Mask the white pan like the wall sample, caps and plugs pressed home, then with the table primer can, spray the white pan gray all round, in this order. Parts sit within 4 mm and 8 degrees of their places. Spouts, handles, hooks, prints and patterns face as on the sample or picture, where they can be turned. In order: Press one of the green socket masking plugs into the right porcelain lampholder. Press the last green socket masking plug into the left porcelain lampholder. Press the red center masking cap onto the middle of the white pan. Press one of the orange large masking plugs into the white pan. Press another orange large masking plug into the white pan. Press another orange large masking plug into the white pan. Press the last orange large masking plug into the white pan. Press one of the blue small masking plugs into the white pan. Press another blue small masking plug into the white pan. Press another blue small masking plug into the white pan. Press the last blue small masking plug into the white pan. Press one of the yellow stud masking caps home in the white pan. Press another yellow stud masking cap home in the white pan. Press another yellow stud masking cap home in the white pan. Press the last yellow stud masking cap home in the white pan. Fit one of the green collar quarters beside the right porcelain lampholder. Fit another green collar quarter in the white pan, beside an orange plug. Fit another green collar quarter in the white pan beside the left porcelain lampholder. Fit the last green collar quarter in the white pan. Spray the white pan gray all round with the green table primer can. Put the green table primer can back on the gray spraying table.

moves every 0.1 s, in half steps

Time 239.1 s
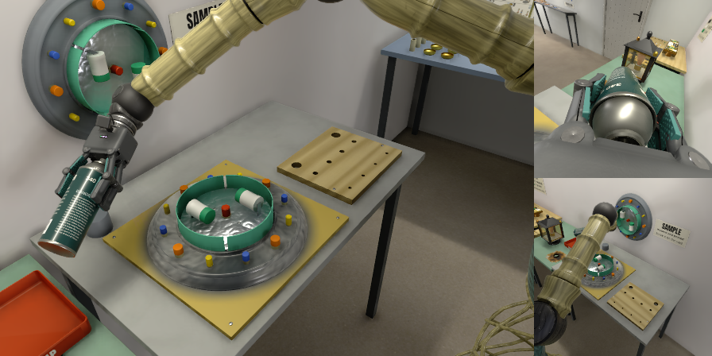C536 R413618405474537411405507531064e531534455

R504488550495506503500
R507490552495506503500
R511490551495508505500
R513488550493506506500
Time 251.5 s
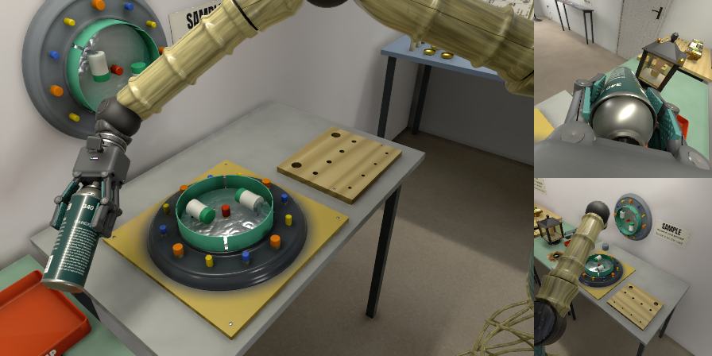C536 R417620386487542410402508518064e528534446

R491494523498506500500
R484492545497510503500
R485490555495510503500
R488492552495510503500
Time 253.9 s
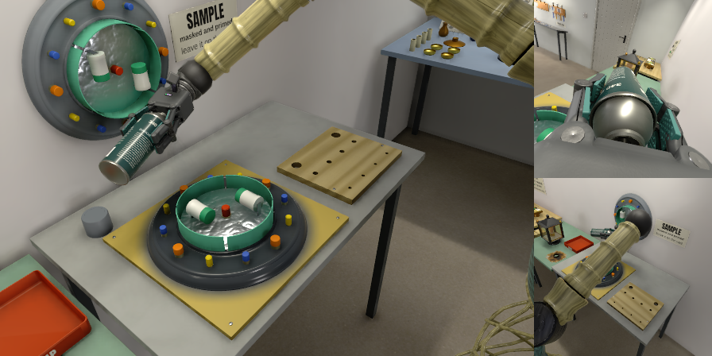C536 R434611444463518409408500538064e554531493

R549490525495496505500
R553490522496494507500e532492529
R554490519496492507500
R556490517496492507500
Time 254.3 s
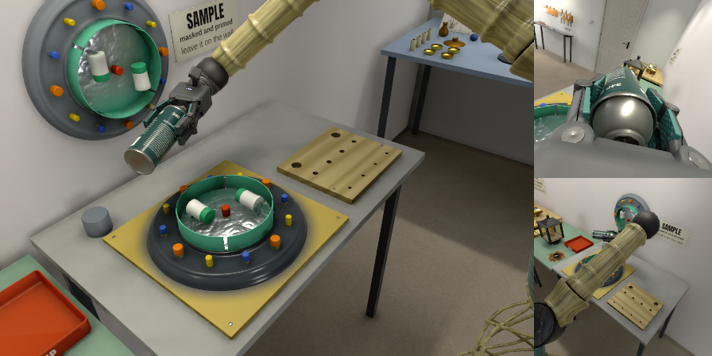C536 R445610450465514407406497535064e562529500

R559492514495492505500
R561492512496492507500
R560492508498490507500
R561494503498490507500
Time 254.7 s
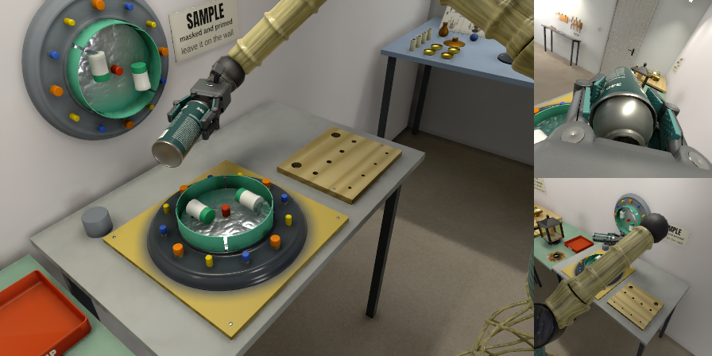C536 R458609453470510405405493529064e570528506

R562494499498490507500
R564496499500488506500
R565496496500486506500
R558496500501488506500e527484510
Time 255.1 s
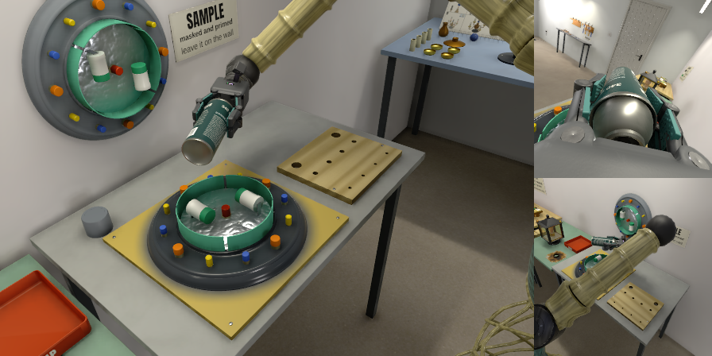C536 R472608453477509403403489522064e578527511

R525492527516500500500e523462494
R490486558532510494500
R470486580543518489500
R465492589550522485500
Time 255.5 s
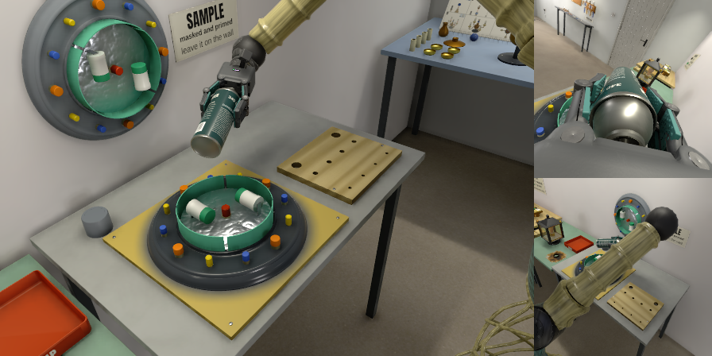C536 R472607464473529408404488525064e582516507

R466496593553524481500
R464496594552524479500
R464498596550524477500
R465500598549526475500
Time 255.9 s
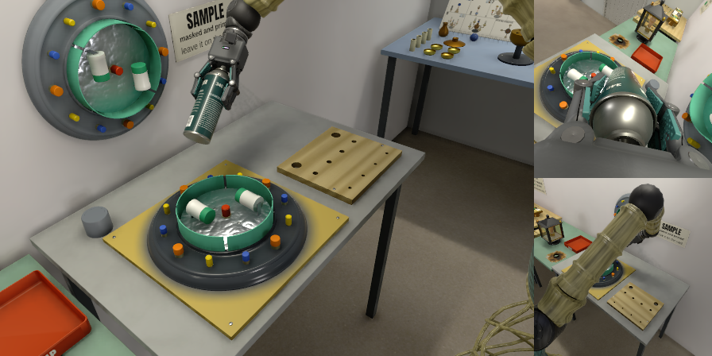C536 R465607485466564431408491537064e577501491

R465504599549526473500
R465508599547526472500
R466524595544526468500
R468540588543526467500
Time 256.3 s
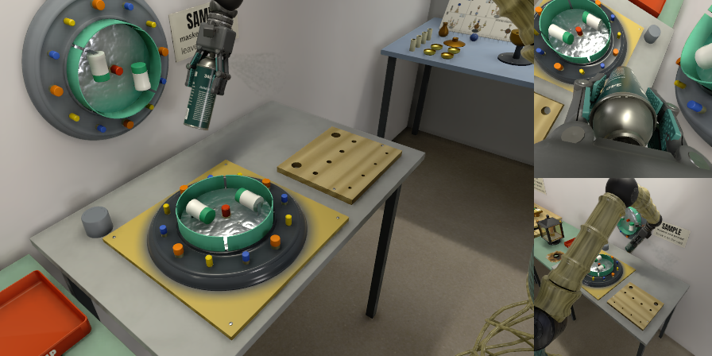C536 R459609504471587459413494550064e562499471

R472562577543526467500
R478576561539526466500
R486586545533522469500
R490590533528518472500
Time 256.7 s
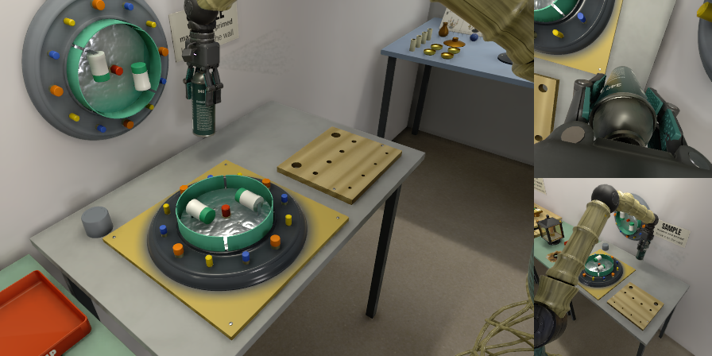C536 R454626520493599492425500566064e540515455

R493582522516510484500
R495566514
R498548507
R500534500
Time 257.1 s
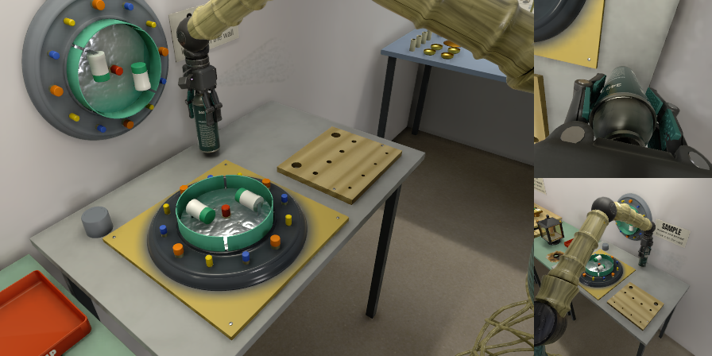C536 R452642524500600499428501569064e533529454

R499524496
R501516496502502500526
R501502498
R501494498500500500500
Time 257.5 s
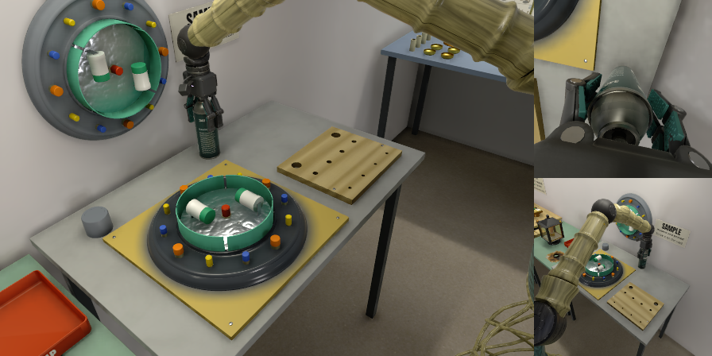C536 R452645523500600500428500569087e532531453

R500496500
R500494500
hold
hold
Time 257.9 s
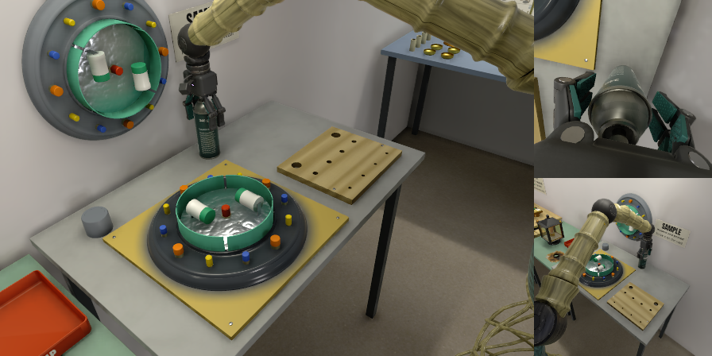C536 R452644523500600500428500569090e532530454

hold
hold
hold
hold
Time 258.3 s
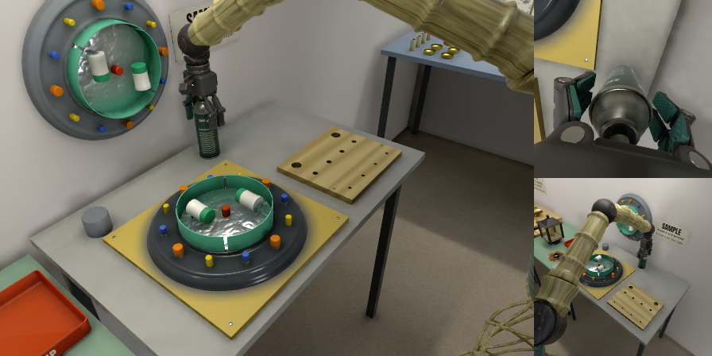C536 R452644523500600500428500569090e532530454

hold
R500464500
R500428500
R500404498e516456482
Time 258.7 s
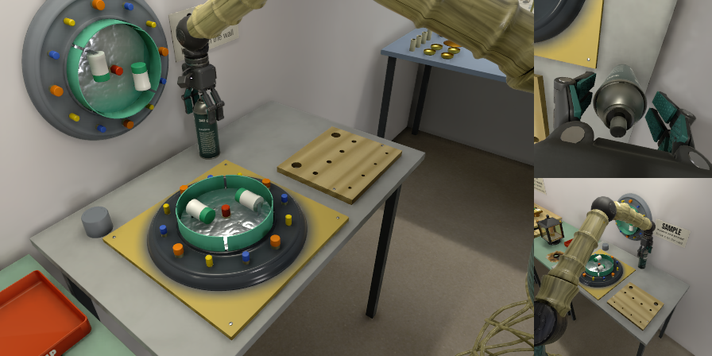C536 R452637524500600500428500569090e534526453

R503402495
R510404489
R522414482
R545436464
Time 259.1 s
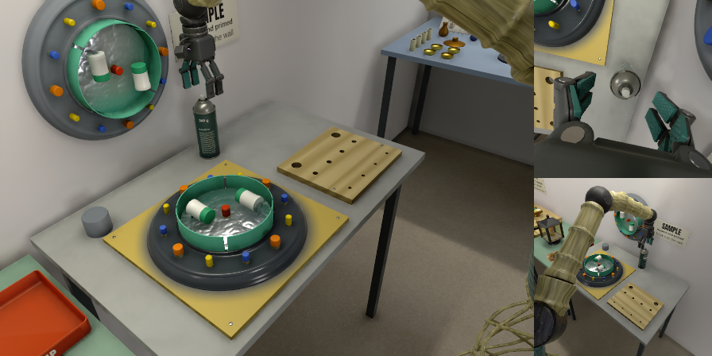C536 R454617522500600500428500569090e539514448

R561464448
R561480446
R549490457
R527498477
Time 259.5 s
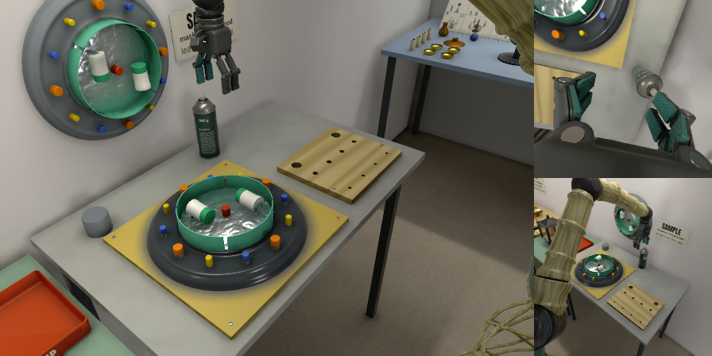C536 R467611511500600500428499569090e546500438

hold
hold
hold
R501498498
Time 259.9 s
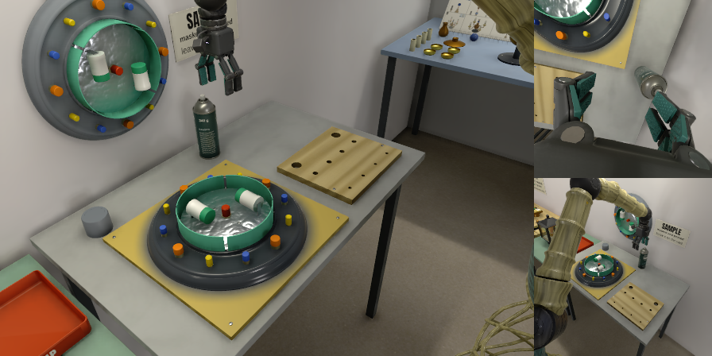C536 R467612511500600500428500569090e546500437

hold
hold
hold
hold
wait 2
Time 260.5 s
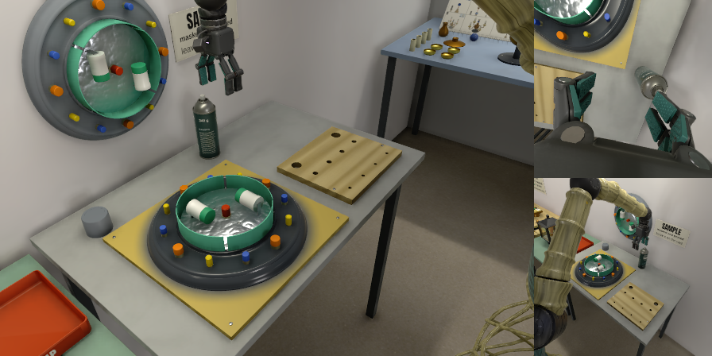C536 R468611510500600500428500569090e546500437

hold
hold
hold
hold
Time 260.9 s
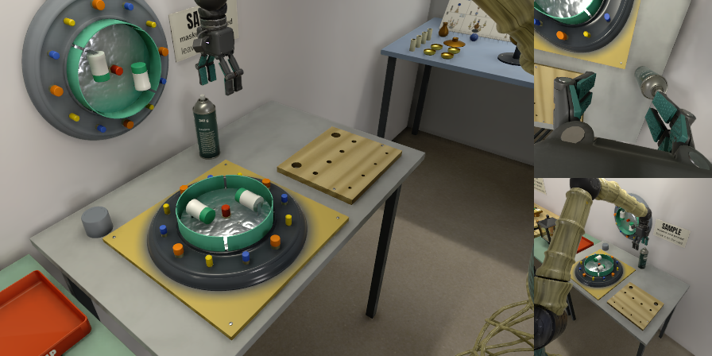C536 R468612510500600500428500569090e546500437

hold
hold
hold
hold
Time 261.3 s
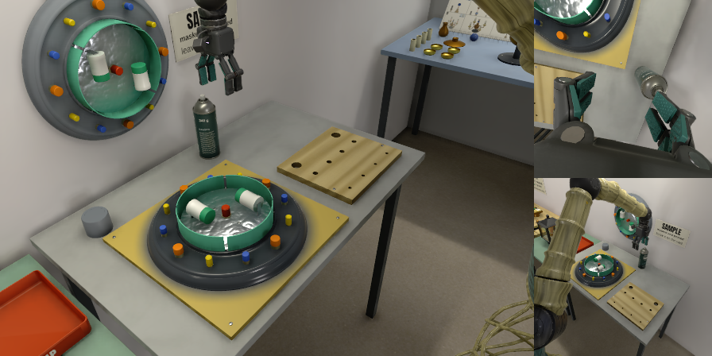C536 R468612510500600500428500569090e546500437

done
